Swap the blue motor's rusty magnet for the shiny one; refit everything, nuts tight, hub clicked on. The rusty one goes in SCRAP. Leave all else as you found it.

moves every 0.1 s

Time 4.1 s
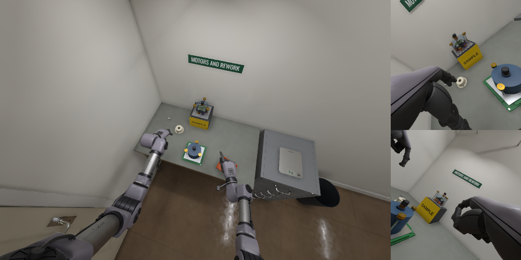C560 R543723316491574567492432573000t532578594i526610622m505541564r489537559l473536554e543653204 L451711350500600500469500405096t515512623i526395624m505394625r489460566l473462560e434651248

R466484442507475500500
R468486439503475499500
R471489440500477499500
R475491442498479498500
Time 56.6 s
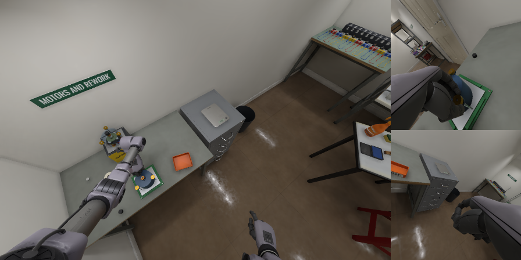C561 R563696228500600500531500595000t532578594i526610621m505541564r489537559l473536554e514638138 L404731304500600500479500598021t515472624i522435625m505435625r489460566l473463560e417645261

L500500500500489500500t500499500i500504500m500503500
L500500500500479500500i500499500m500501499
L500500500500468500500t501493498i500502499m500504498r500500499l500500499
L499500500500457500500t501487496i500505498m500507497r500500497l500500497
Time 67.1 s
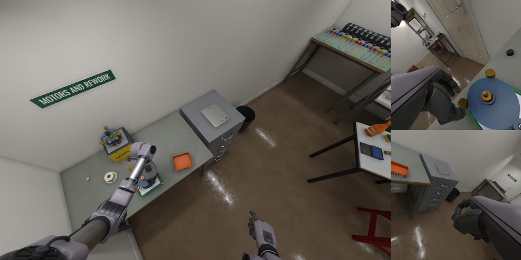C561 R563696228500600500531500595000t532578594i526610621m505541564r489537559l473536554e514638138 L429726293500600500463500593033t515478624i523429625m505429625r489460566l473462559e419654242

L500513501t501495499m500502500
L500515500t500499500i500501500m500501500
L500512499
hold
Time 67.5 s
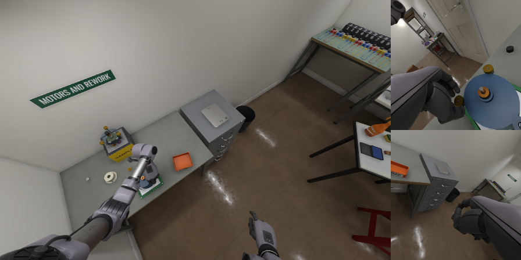C561 R563696228500600500531500595000t532578594i526610621m505541564r489537559l473536554e513638138 L429731293500600500463500593030t515475624i522431625m505431625r489460566l473462559e422654244

L500502501
hold
L500500500
Lt500498500i500501500m500501500
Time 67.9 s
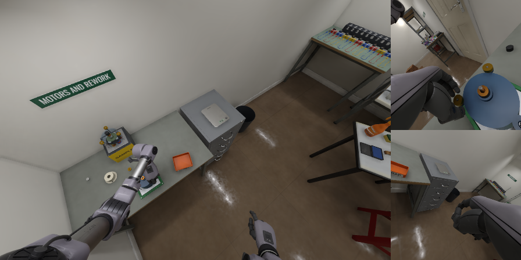C561 R563696229500600500531500595000t532578594i526610621m505541564r489537559l473536554e513638138 L429732293500600500463500593030t515476624i522431625m505431625r489460566l473462559e422654244

Lt500495500i500504500m500505500
Lt500495500
L500500500499499500500t500495500i500504500m500505500
L500500500499497500500t500495500i500504500m500505500
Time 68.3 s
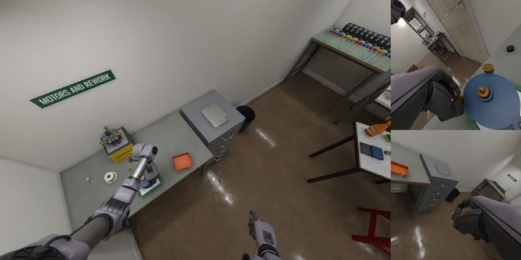C561 R563696228500600500531500595000t532578594i526610621m505541564r489537559l473536554e513638138 L429732293500600500463500593021t515472625i522435625m505435625r489460566l473462559e422654244

L500500500500494500500t500501500i500504500m500505500
L500500499500489500500t500499500i500501500m500501500
L499500500500479500500t501491498i500502499m500503498r500500499l500500499
L499500501500468500500t502483495i500505498m500505497r500500497l500500497
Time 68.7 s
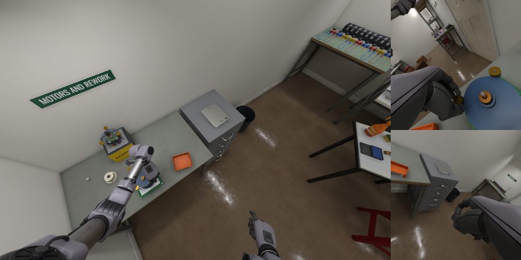C561 R563696229500600500531500595000t532578594i526610621m505541564r489537559l473536554e514638138 L429732293500600500442500582018t514470625i522436625m505437625r489460565l473462559e418653243

L499501499500456500500t502483495i499507498m500507497
L500500499500449500500t502483495i499509498m500508497r500500497l500500498
L501500499500446500500i499509497r500500497l500500498
L501500499501444500500t503484495l500500498
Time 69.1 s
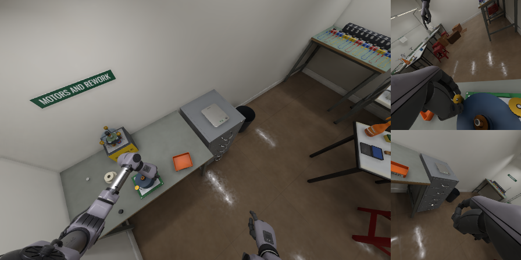C561 R562696228500600500531500595000t532578594i526610621m505541564r489537559l473536554e514638138 L429732293499600499403499524016t514469624i522437625m505437625r489460561l473462556e403651232

L501500499501444499500r500500497l500500498
L501500499501443499500
L501500500501444499500r500499497l500499498
L501500500501445500500
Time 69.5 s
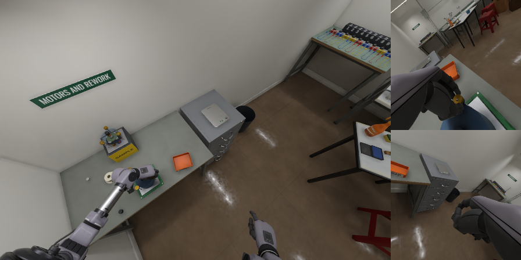C561 R563696228500600500531500595000t532578594i526610621m505541564r489537559l473536554e514638138 L430732293500600499415499448016t514469624i522437625m505438625r488459558l473462553e395648213

L501500500501447500500
L502500500502447500500r500499499l500499498
L501500501502450501500
L502500501501452501500
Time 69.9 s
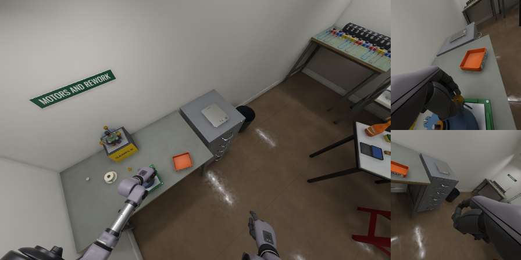C561 R563696228500600500531500595000t532578594i526610621m505541564r489537559l473536554e513638138 L430732293501600499471499404016t515469624i522437625m505438625r488458556l472461551e408651198

L501500501501452501500
L501500501501452501500
L501500501501451501500
L501500502500448501500
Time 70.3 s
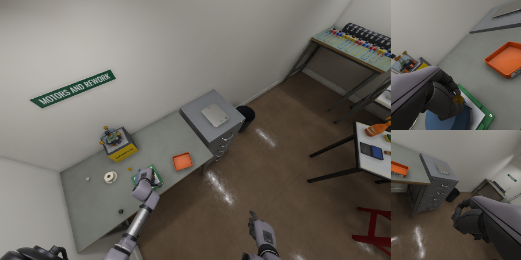C561 R563696228500600500531500595000t532578594i526610621m505541564r489537559l473536554e513638138 L430732293501600500538499408016t515469624i522437625m505438625r488458556l472461551e424653195

L501500502500445501500
L500500502500444501500
L500500502500444501500
L500500501500444501500
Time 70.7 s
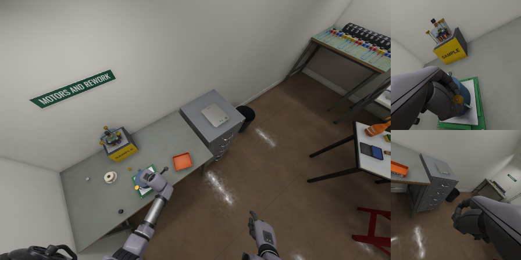C561 R563696228500600500531500595000t532578594i526610621m505541564r489537559l473536554e513638138 L430732293501600500593499462016t514469624i522437625m505438625r488458556l472461551e438657205

L499500501500444501500
L499500501499444501500
L499500501499444501500
L499500501499445500500
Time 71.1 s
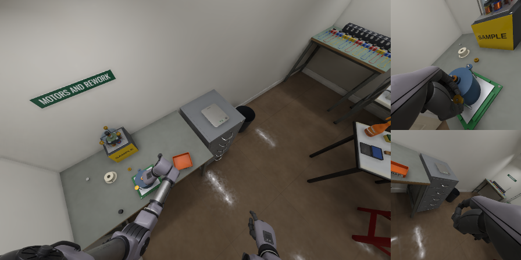C561 R563696228500600500531500595000t532578594i526610621m505541564r489537559l473536554e513638138 L430732293500600501592499539016t514469624i522437625m505438625r488458556l472461551e443658224

L499500501499447500500
L499499500498455500500
L499499500498468500500
L499500500499484500500t504483494i499507498r500499499l500499500
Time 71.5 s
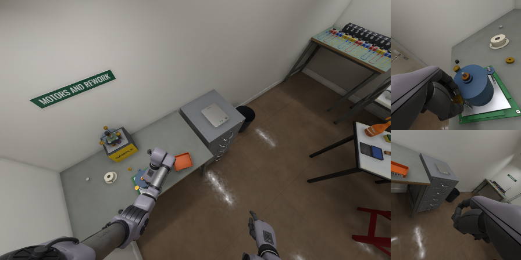C561 R563696229500600500531500595000t532578594i526610621m505541564r489537559l473536554e514638138 L429732293500600500557500582016t514469624i522437625m505438625r488458556l472460551e440656238

L499500500499494500500
hold
hold
L499500500500505500500t502488497i500505499m500505498
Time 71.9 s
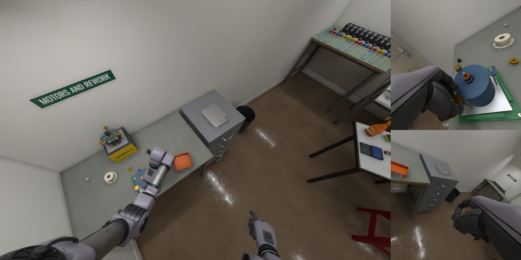C561 R563696229500600500531500595000t532578594i526610621m505541564r489537559l473536554e513638138 L430732293500600500556500583016t515469624i522437625m505438625r488457556l472460551e440656239

L499500500500511500500t501496499i500502499m500501499
L499500500500521500500t500501500i500499500m500499500
L500500501500531500500
L500500500501542500500i500499500m500499500
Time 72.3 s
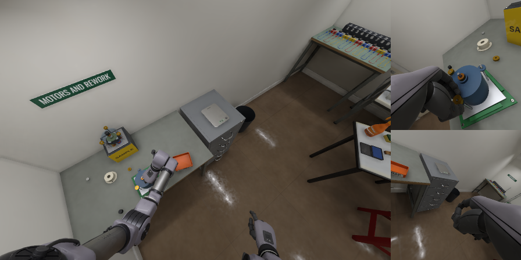C561 R563696229500600500531500595000t532578594i526610621m505541564r489537559l473536554e513638138 L429732293500600500576500565020t515471624i522436625m505436625r488457556l472460551e442657234

L501500500501551500500t500501500i500499500
L501501499500555500500t500503500i500496500m500497500
L501501499500555500500t500505500i500495500m500494500r500501503l500501503
L501500500501555500500r500501505l501502505
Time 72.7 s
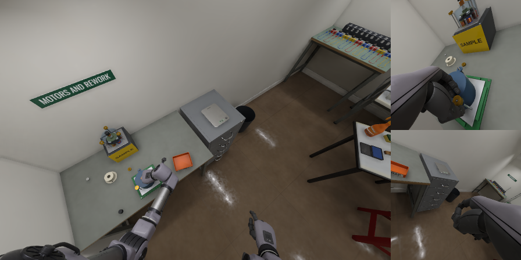C561 R563696229500600500531500595000t532578594i526610621m505541564r489537559l473536554e513638138 L430732294500600499599500486028t515475624i522432625m505431625r488458557l472460553e442658216

L501500499501556500500t500502500r500501505l501502506
L501500499501556500500r500501506
L501500499501557500500r500501505l500501503
L501500499501556499500m500501500r500501504
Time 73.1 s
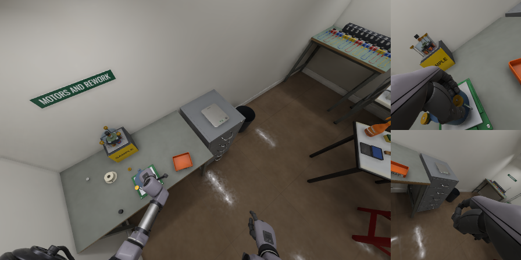C561 R563696228500600500531500595000t532578594i526610621m505541564r489537559l473536554e514638138 L430732293499600499560500420031t515476624i522431625m505430625r489459564l473462558e433656200

L500500499501556499500i500500501r500501502
L499499500501552499500l500500501
L500499500501548499500
L500499500500547498500
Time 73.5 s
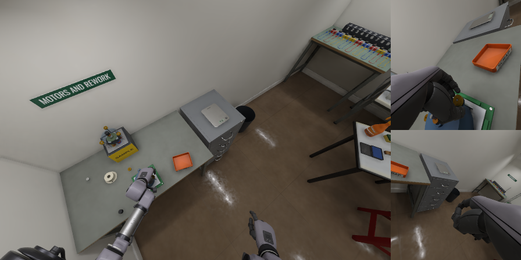C561 R563696229500600500531500595000t532578594i526610621m505541564r489537559l473536554e514638138 L430732293499600500490500400031t515476624i522430626m505431625r489460566l473463559e418652195

L500499500500546499500
L500499500500547499500
L501500500499549499500
L500499500499552498500
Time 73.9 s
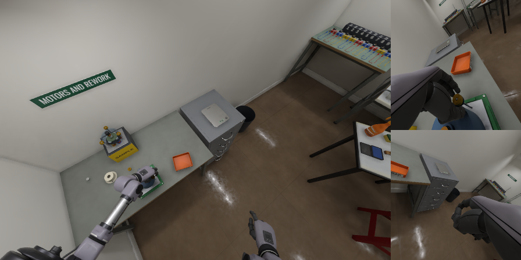C561 R563696228500600500531500595000t532578594i526610621m505541564r489537559l473536554e514638138 L430732292498600500430499429030t515476624i522431626m505431625r489460566l473463559e402649203

L500499501499555498500
L500498501499555499500
L501498501499556499500
L501499500498555499500
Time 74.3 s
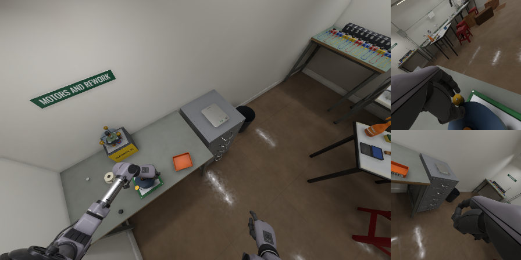C561 R563696228500600500531500595000t532578594i526610621m505541564r489537559l473536554e513638138 L429732292499600501400499498030t515476624i522431626m505431625r489460566l473463559e396648220

L500499501498557499500
L501499501498557499500
L501499501498556500500
L501499500498555500500
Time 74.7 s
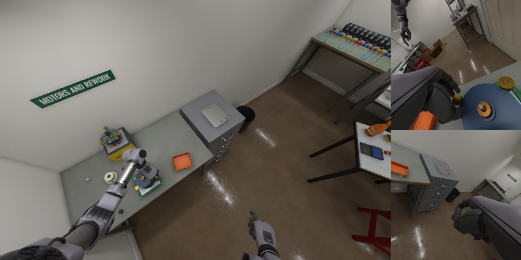C561 R563696229500600500531500595000t532578594i526610621m505541564r489537559l473536554e513638138 L429732293500600501423499563030t515476624i522431626m505431625r489460566l473463559e409652237

L501499501499556500500
L501499501499554501500
L502499500499544501500
L502499500498531501500
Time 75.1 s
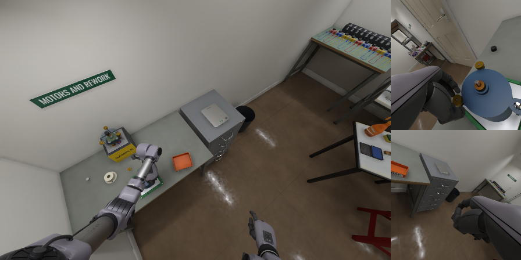C561 R563696228500600500531500595000t532578594i526610621m505541564r489537559l473536554e513638138 L429732293501600501490499599030t515476624i522431626m505431625r489460566l473463559e426654245

L501499500499517501500
L501499501500506501500
hold
hold
Lt500498500i500504500m500502500
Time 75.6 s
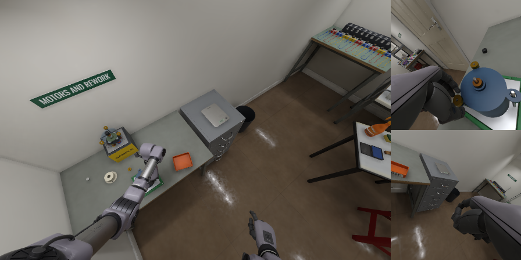C561 R563696229500600500531500595000t532578594i526610621m505541564r489537559l473536554e514638138 L429732293500600500500500600030t515476624i522431626m505431625r489460566l473463559e430654245

L500500499500499500500t500495500i499506500m500505500
L500500499500498500500i499507499
L500500500500497500500t500496500i499507499m500505500
L500500501500494500500t500496500i500504500m500505500
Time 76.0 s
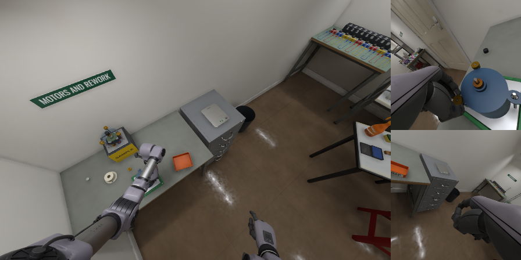C561 R563696228500600500531500595000t532578594i526610621m505541564r489537559l473536554e514638138 L429732293500600500497500600020t515472624i522437625m505436625r489460566l473463559e430654245

L500500501500489500500t500501500i500501500m500505500
L500500500500479500500t500497499i500503499m500501499
L500500500500468500500t501490498i499506498m500504498r500500498l500500498
L500500500500457499500t502483495i499509497m500506497r500500497
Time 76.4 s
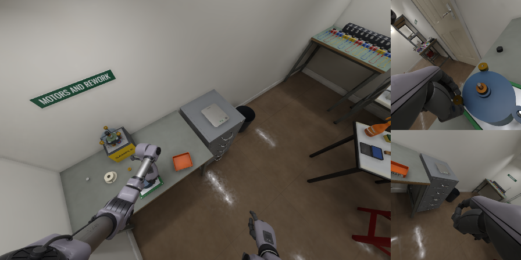C561 R563696228500600500531500595000t532578594i526610621m505541564r489537559l473536554e514638138 L429732293499600500469500595019t514471624i522437626m505437625r489460565l473463559e424654244

L500500500500449499500t503483495i499510497m500507497r500500497l500500497
L500500500500445499500r500500497
L501500500500445499500m500508497r500500497l500500498
L500500500501444499500r500500497l500500498
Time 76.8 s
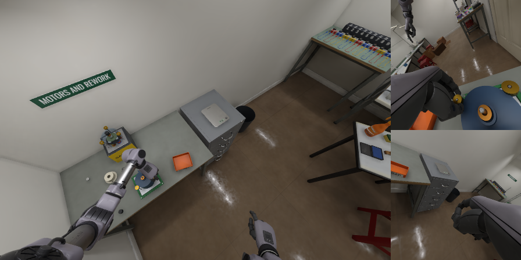C561 R563696228500600500531500595000t532578594i526610621m505541564r489537559l473536554e514638138 L429732293499600499413500550017t515469624i522437626m505438625r489460561l473463556e406652235

L501500499501443499500m500507497r500499497l500500498
L501500500501444500500
L501500500501445500500t501485495r500499498l500499498
L501500500501444499500
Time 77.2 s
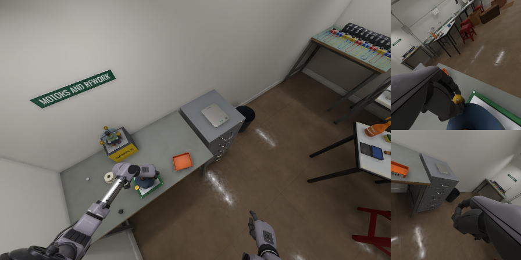C561 R563696228500600500531500595000t532578594i526610621m505541564r489537559l473536554e514638138 L430732293499600499404499472017t515470624i522438626m505438625r488459558l473462554e395648217

L500500500501445499500r500499498l500499498
L500500500501446500500
L500500500501448501500
L501500500501450501500r500499499l500499499
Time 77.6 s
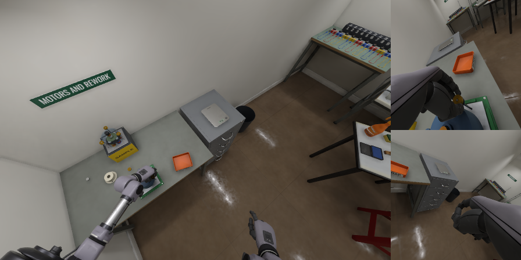C561 R563696228500600500531500595000t532578594i526610621m505541564r489537559l473536554e513638138 L430732293501600499450499414017t515470624i522438626m505438625r488458556l473461552e404650201

L500500501501451501500
L500500501501452501500
L501500501501450501500
L500500501500449501500
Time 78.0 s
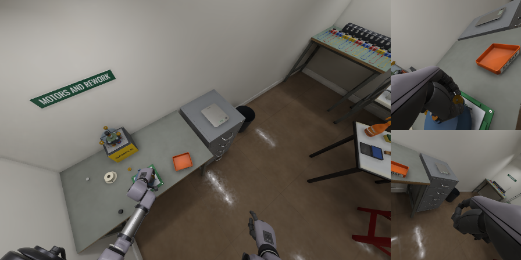C561 R563696228500600500531500595000t532578594i526610621m505541564r489537559l473536554e513638138 L430732293501600499518499402017t514470624i522438626m505438625r488457555l472460551e421653195

L500500501500447501500
L500500501500445501500
L500500501500444501500
L499500501500444501500
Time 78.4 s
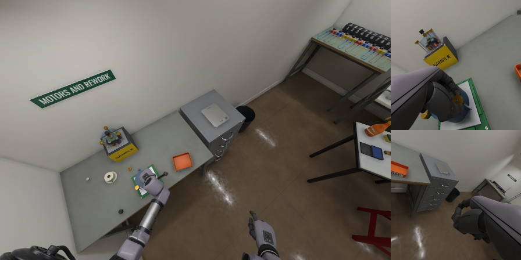C561 R563696228500600500531500595000t532578594i526610621m505541564r489537559l473536554e513638138 L430732293501600500581499441017t514470624i522438625m505438625r488457555l472460551e436656202

L499500500500445501500
L499500500499445500500t504484496l500499500
L500500500499444500500
L500500500499444500500
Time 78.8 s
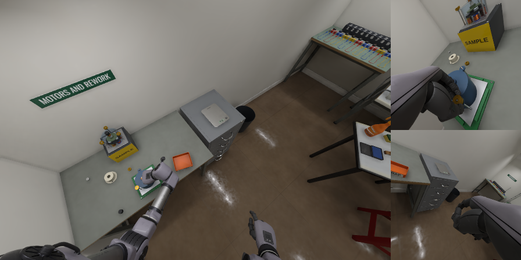C561 R563696228500600500531500595000t532578594i526610621m505541564r489537559l473536554e513638138 L430732293500600502599500516017t515470624i522438625m505438625r488457555l472460551e443658220

L500500500499445499500
L499500500498449499500
L499500500498459499500
L500500500498471499500
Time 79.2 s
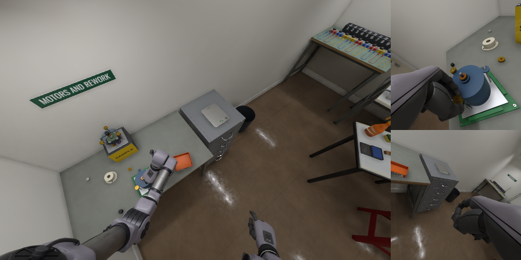C561 R563696229500600500531500595000t532578594i526610621m505541564r489537559l473536554e514638138 L429732293499600501565500576017t515470624i522438626m505438625r488457555l472460551e441656236

L500500500499485499500
hold
Lt501488497i499508498m500504499
Lt501489497i499507498
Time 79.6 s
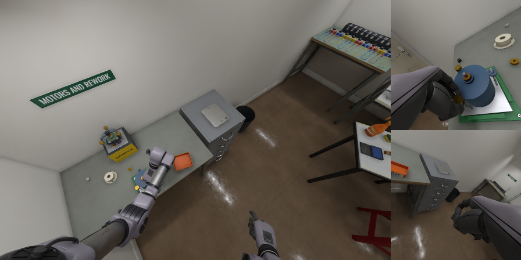C561 R563696228500600500531500595000t532578594i526610621m505541564r489537559l473536554e514638138 L429731293500600500555500584017t515470624i522438626m505438625r488457555l472460551e440656239

L500500500500502500500t501493498i500505498m500502499
L500500500500506500500t500499500i500501500m500501500
L500500500500513500500t500501500i500499500m500500499
L500500501500523500500m500499500
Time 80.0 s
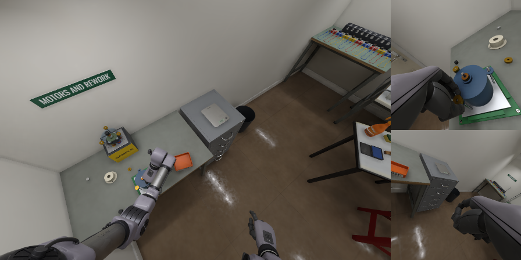C561 R563696229500600500531500595000t532578594i526610621m505541564r489537559l473536554e513638138 L429731293500600500565500576020t515472625i522437626m505437625r488457555l472460551e440656237

L501501501500534500500t500501500
L501501500500544500500i500499500m500499500
L501500500500551500500t500504500i500496500m500497500
L501500500501554500500t500505500i501493500m500494500r500502504l500502503
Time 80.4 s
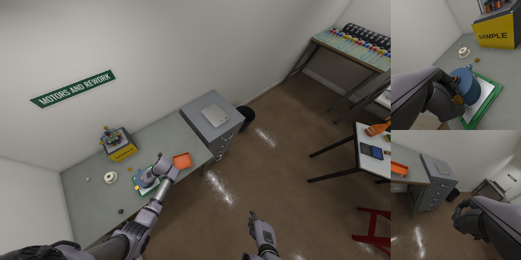C561 R563696228500600500531500595000t532578594i526610621m505541564r489537559l473536554e513638138 L430731293500600499598500522025t515474625i522434626m505434625r488457556l472460551e443658225

L501500499501554500500m500495500r500501505l501502505
L500500499501554500500t500501500i500498500r500501505l501502506
L500500499501554500500r500501506l500501505
L500500500501555500500r500501505
